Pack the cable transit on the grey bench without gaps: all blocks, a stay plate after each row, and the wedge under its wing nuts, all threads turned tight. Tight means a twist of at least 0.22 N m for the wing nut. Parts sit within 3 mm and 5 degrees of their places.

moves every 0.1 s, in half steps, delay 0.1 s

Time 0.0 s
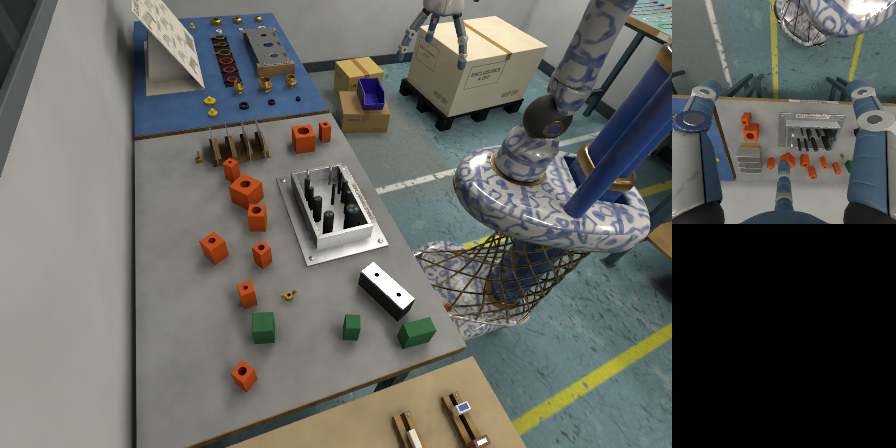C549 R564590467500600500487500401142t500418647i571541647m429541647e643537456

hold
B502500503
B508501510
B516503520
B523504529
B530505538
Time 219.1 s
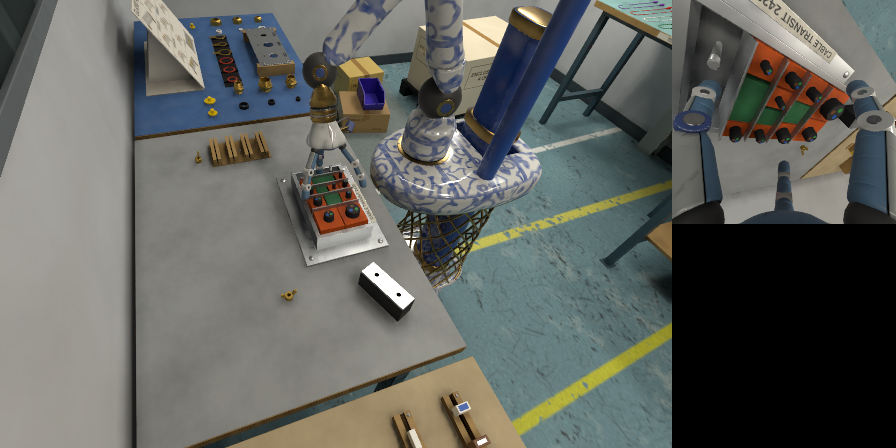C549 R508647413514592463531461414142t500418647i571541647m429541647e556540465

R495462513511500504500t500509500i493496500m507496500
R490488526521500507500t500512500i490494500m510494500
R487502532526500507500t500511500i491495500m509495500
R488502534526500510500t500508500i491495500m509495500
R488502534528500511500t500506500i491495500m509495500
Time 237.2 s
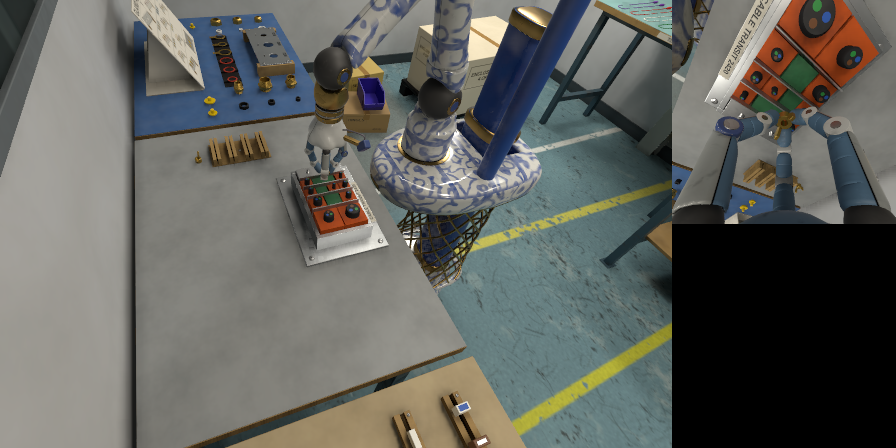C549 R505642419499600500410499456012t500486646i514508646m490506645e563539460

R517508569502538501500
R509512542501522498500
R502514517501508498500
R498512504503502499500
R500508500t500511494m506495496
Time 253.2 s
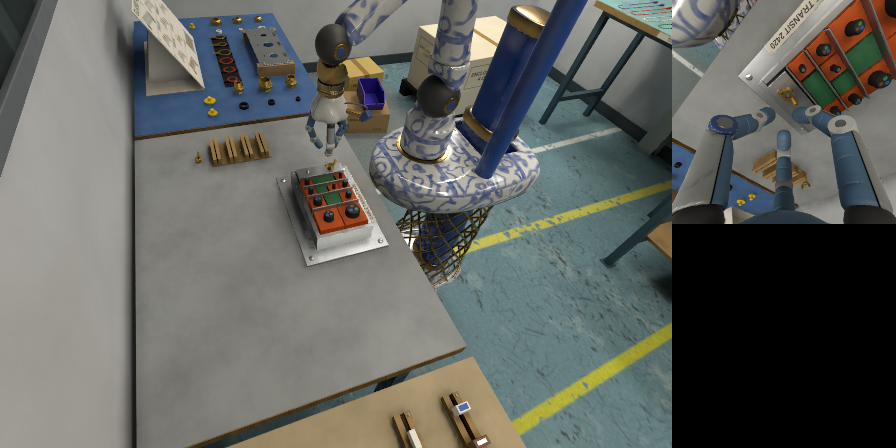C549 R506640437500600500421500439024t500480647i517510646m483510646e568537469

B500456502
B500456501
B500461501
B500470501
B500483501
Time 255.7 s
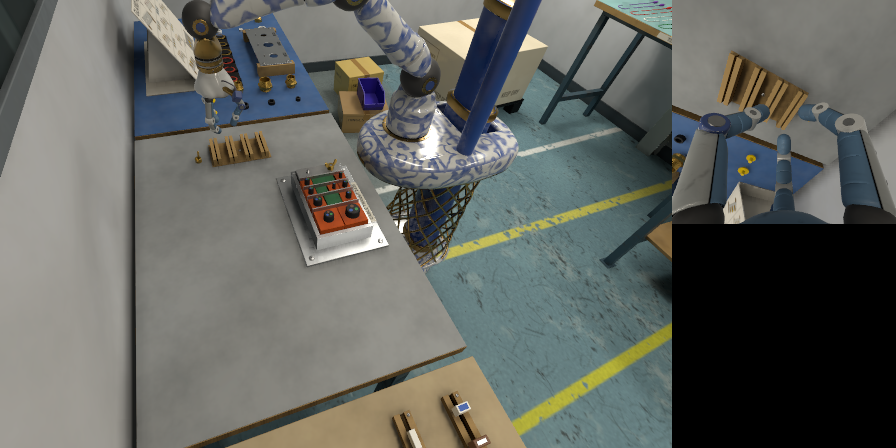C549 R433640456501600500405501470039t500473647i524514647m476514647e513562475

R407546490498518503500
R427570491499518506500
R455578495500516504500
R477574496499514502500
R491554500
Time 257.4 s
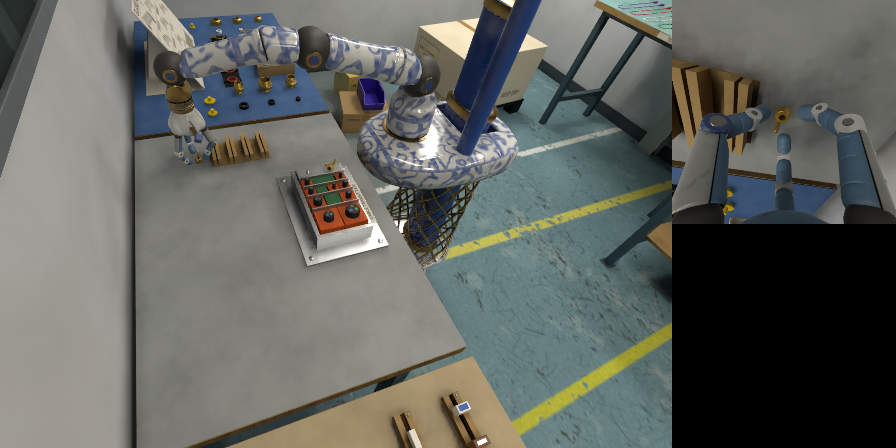C549 R413667453500600500400500493035t500475647i522513647m478513647e492596472

Rt500505500i496498500m505497500
Rt500505500i496498500m505497500
Rt500505500i496498500m506497499
Rt500505500i496498500m506497499
Rt500505500i496498500m506497500
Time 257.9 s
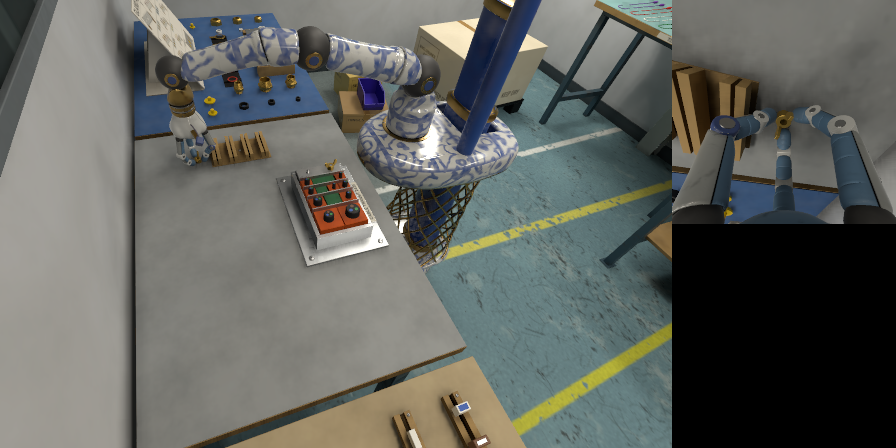C549 R413669453500600500400500493023t500482647i517510647m483510647e492596472

Rt500506500i495497500m505497500
Rt500503498i497498498m502498498
Rt500507496i492495495m507495495
Rt500510494i488492492m511493492
R498498499t500512494i487491492m512493492
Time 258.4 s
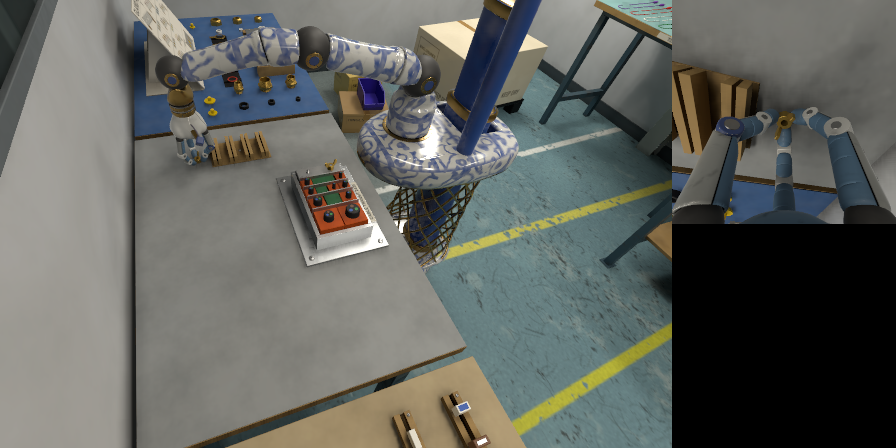C549 R414669453500600500400500493014t500485647i514509647m488507646e492596472

R500484500i489491493m511493493
R500462500m510494494
R500436500499500502500
R504418500499500502500
R522410494
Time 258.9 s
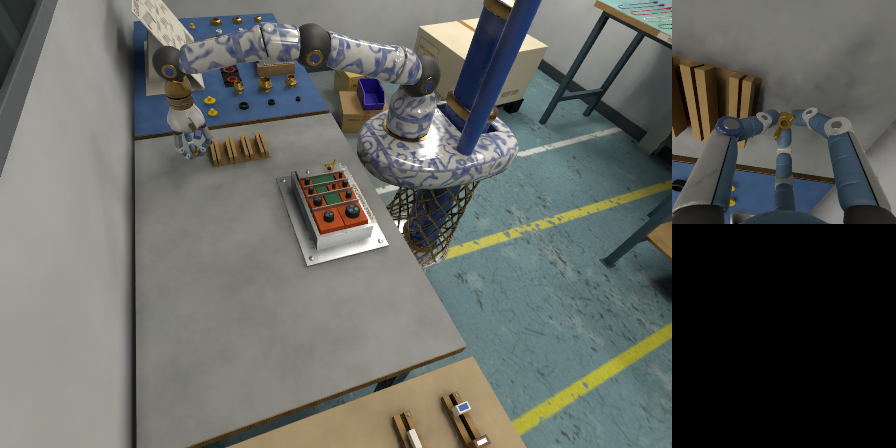C549 R413661453499600500400499493012t500486646i513508646m490506645e493594472

R542412487501498498500
R569434479503496499500
R590462474i489490494m510494495
R603482471500496500500
R606494470
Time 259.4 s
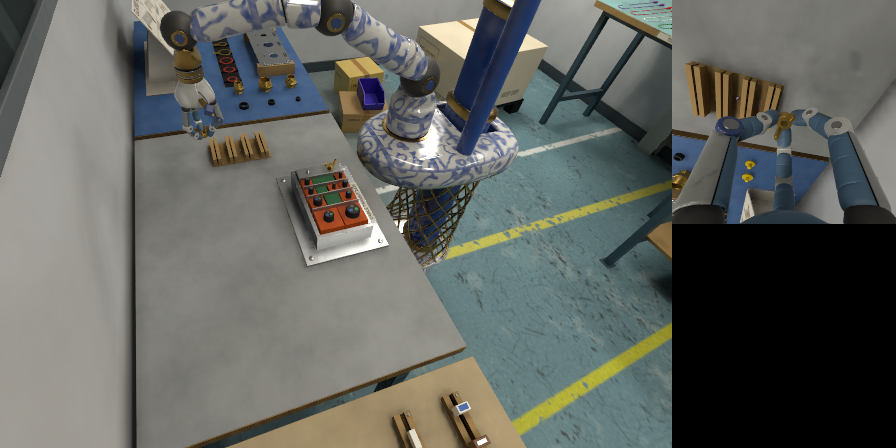C549 R427643449498600500400498491012t500486646i513508646m490506645e506572470

R606500470501496498500
R606500470
R606498470501498498500
R606498470501496498500i489489493
R604498469
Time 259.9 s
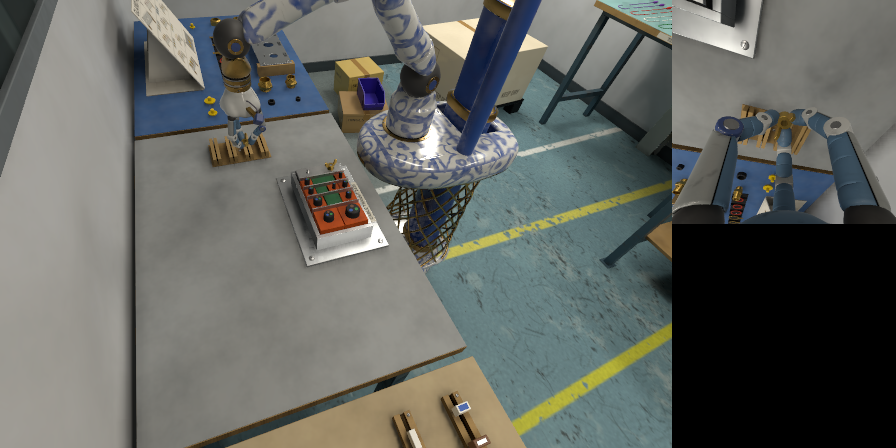C549 R456642441498600501401498488012t500486646i513508646m490506645e527553470

R604500469501496498500
R603500468
R602500470501498498500
R591502473501498498500
R574506477501498498500
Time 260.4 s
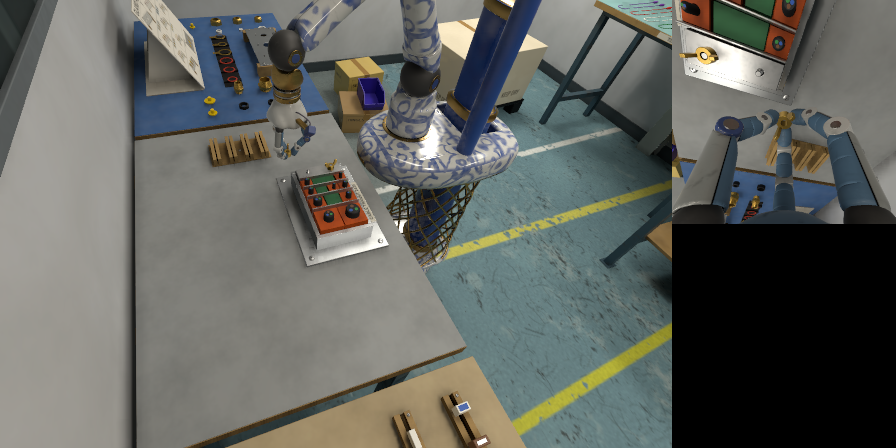C549 R484642433497600501401497484012t500485646i514508646m490506645e544544474

R545512486501498498500i489489492m507494495
R519516495
R504514500
R500508500m506495496
hold
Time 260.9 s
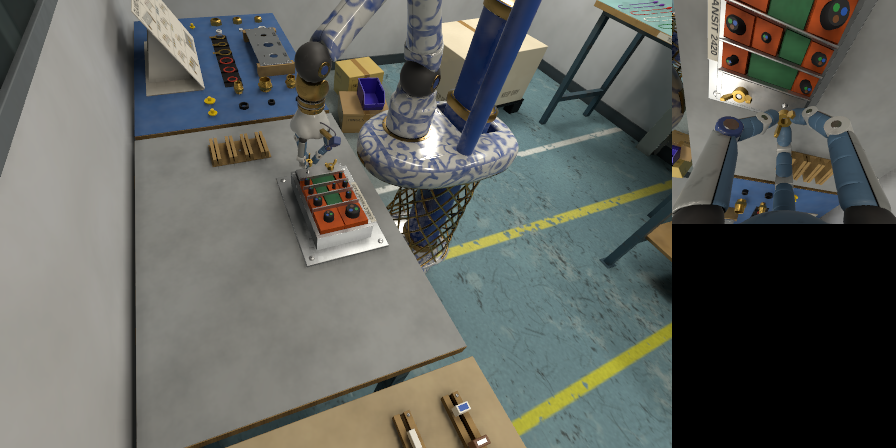C549 R494645430498600502401498483012t500485646i514507646m491505645e548542475

hold
hold
R496506503501488498500
R494510503500478496500t501511494i488489492m505495497
R494512503500484496500
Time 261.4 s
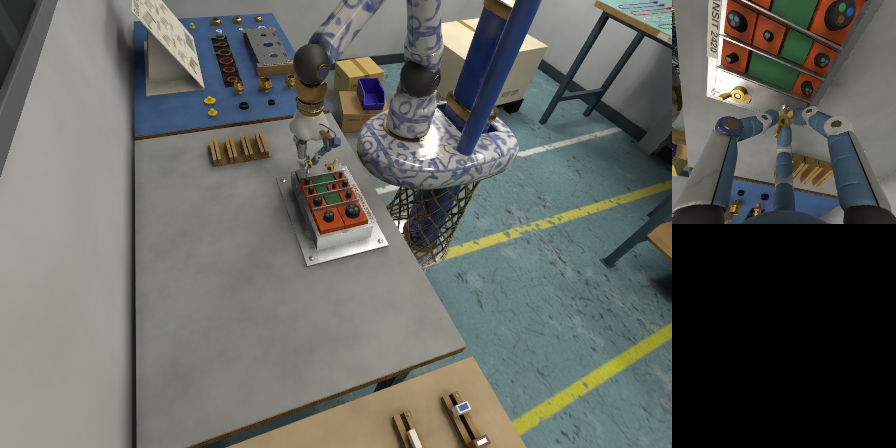C549 R494647430499600502403499478012t500485646i514507646m491505645e548543474

R497510501
R500510500
R500510500
R500508500t501512494m505496497
R500510500
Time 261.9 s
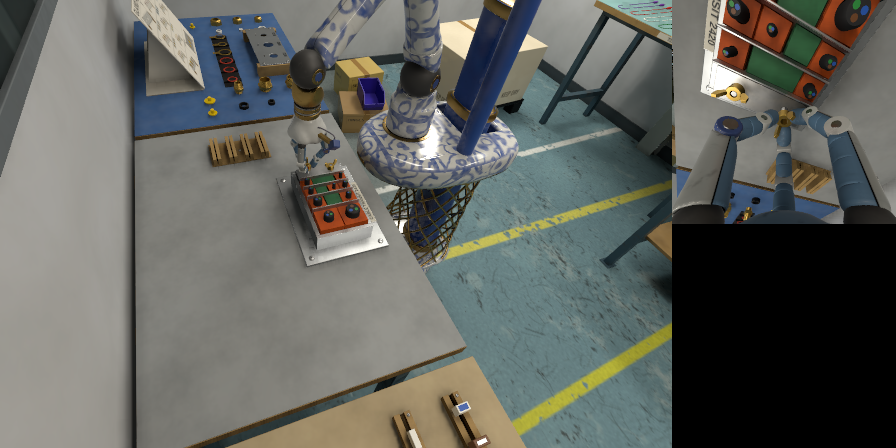C549 R493649430500600502404500473012t500485646i514507646m491505645e545544473

R500512500
R502514501
R502514501502508501500
R502512501502520501500
R502510501500538500500
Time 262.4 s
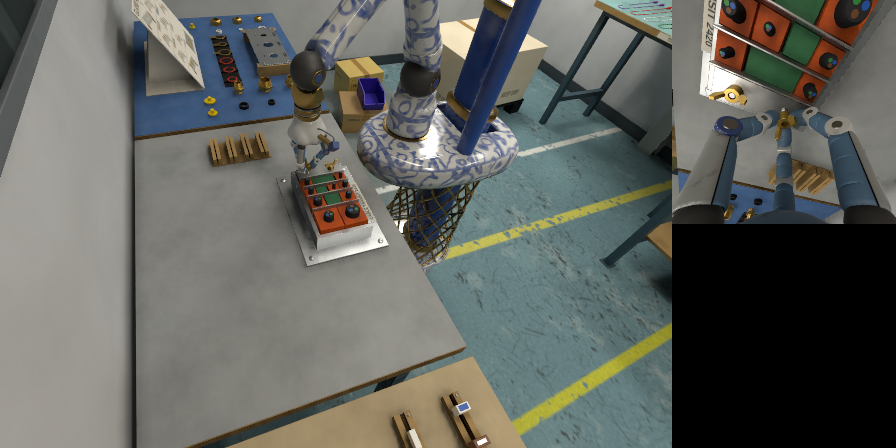C549 R493650430500600502403500477012t500486645i514508645m490506645e545544473

R502510501500554500500
R502504501500562500500
R502500501500566500500t501512494m503496498
R502500501500564500500
R500500500500556500500
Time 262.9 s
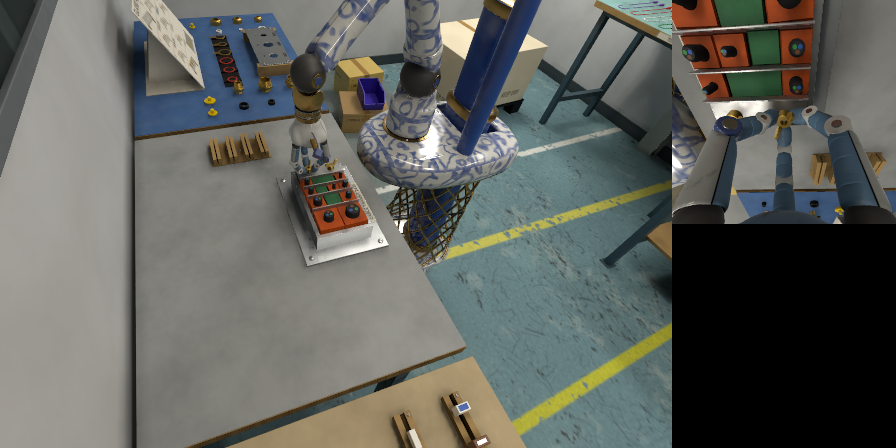C549 R494651430501600502404500528012t500485646i515506645m491506645e546544471

R499500502500534500500
R499500502
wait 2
Rt501507497i494495497m501498499
R500498500t500501500i499500500m501500500
R500494500t500499500i501500500m499501500
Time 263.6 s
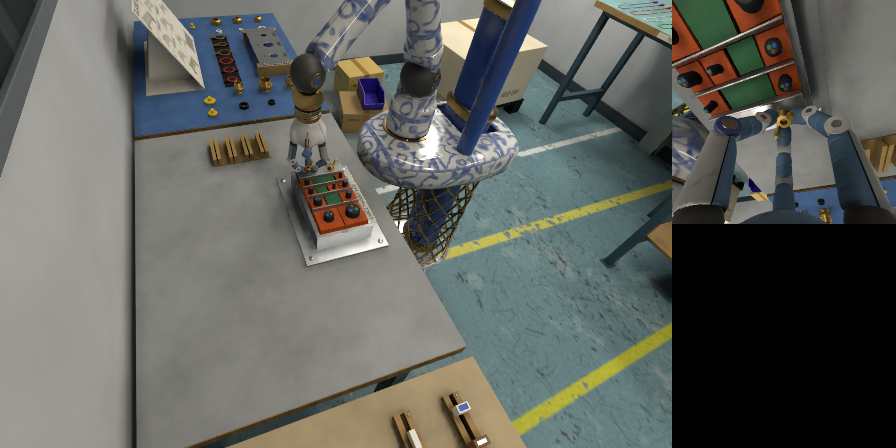C549 R494651430501600502412500547013t500484647i515506646m490506645e546544470

R498492499t500498500i501501500m498501500
R499490497497500501500t500498499i502501499
R499488497t500498499i502501499m497501500
R501488498497500501500t500492499i508505500m490505501
R502488497499506502500t500489500i510507501m487508501
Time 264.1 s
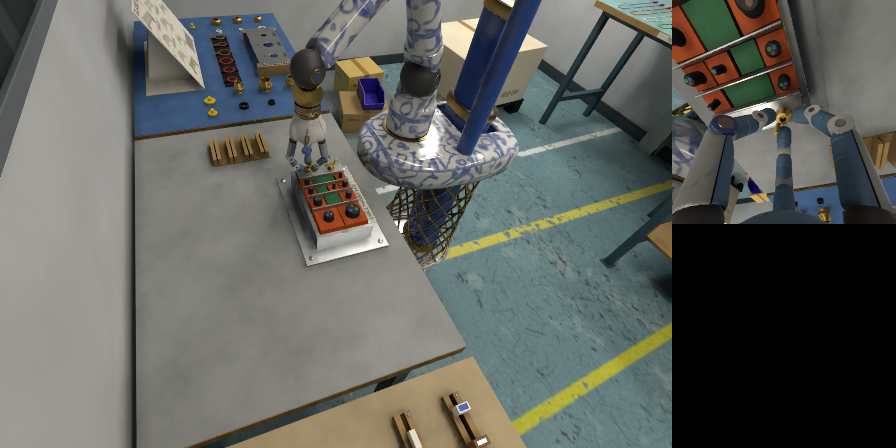C549 R494649430501600501412501547019t500481646i517508645m488507645e547544471

R501494498499540502500i508506501m488507501
R500498500500578500500
R500500500500596500500
R500500500500590500500
R498506508500558500500
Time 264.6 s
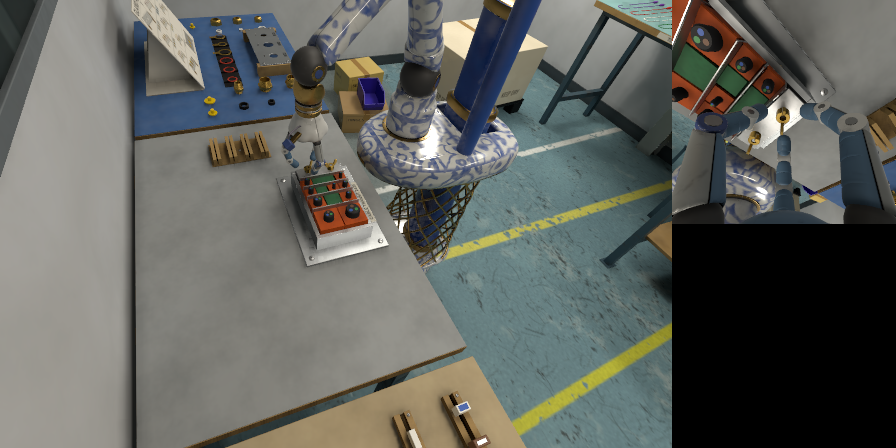C549 R494648429500600500450500587043t500470646i526514646m475514646e549543471

R492512514500522500500e500502491
R476510514
R464504512
R466500524
R477500537
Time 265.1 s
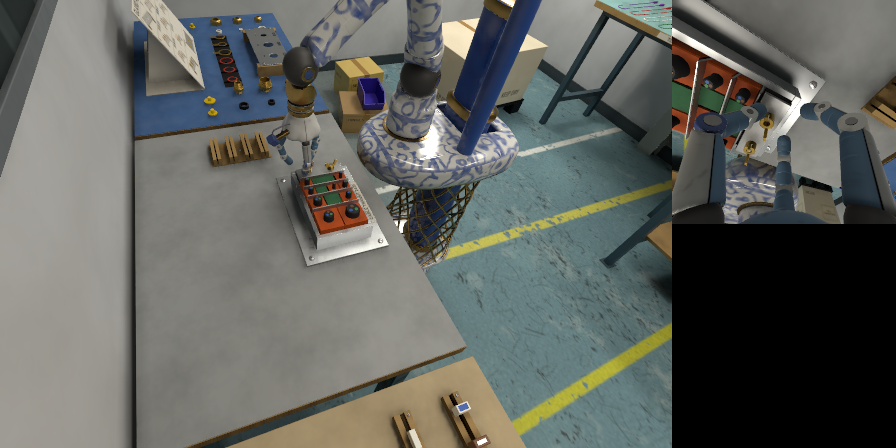C549 R489650433501600500466500594044t500468647i526514646m475515646e547545468

R499500543
R520500538t500504499
R536500522
R544498504
R540500481t500503499
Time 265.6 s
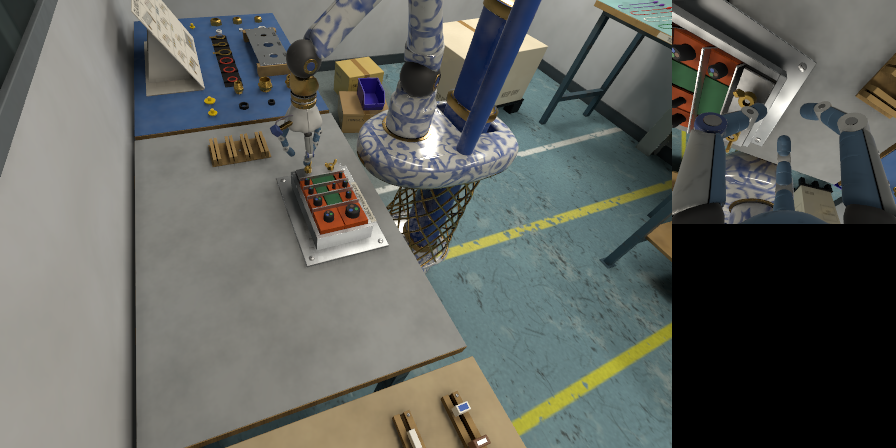C549 R491650441500600500466500594044t500469647i526515646m475515646e549542474

R529500464t500500501
R506502456t500497501
R485502457t500495502
R467502473
R458500493t500495501
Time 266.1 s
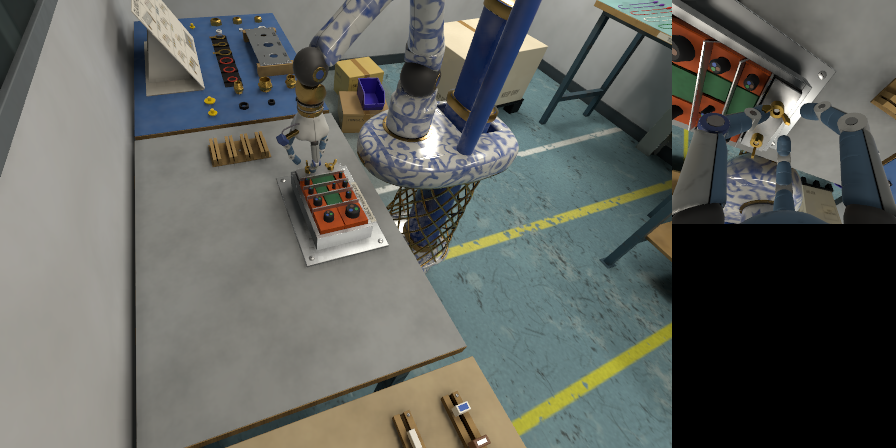C549 R494650432501600500466500594042t500472646i526515646m475515646e550543471

R459500516t500497501
R473500533
R493500542
R513500542t500503499
R532500529t500505498
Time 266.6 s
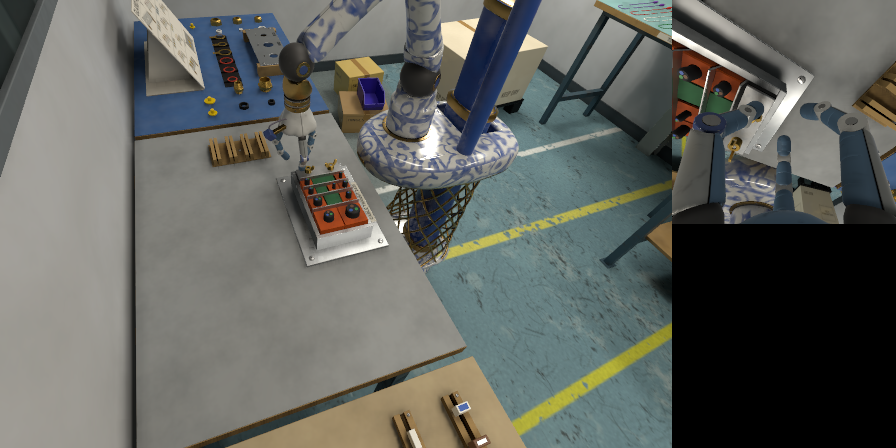C549 R488650438500600500466500594047t500465648i526515646m475515646e547544470

R546500512t500506498
R544498488
R534500471
R512500458
R493500455t500496501
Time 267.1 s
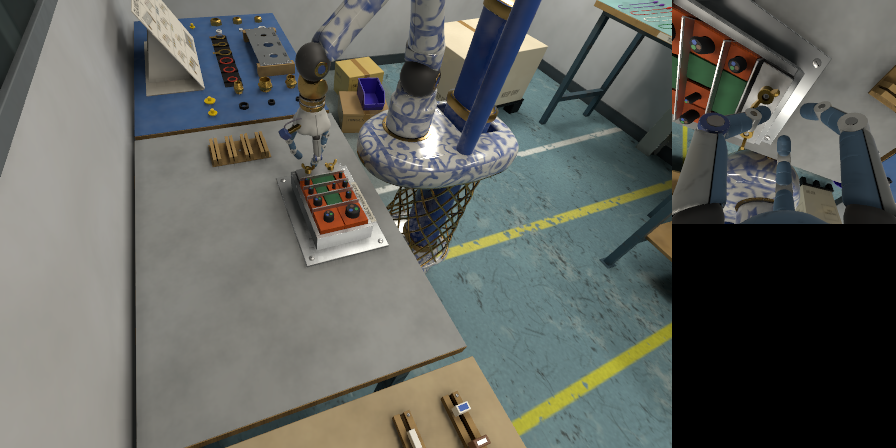C549 R496650437500600500466500594041t500474645i526515646m475515646e551542474

R473502467t500495502
R460502485t500495502
R458502509t500496501
R467502527
R487500541t500501500
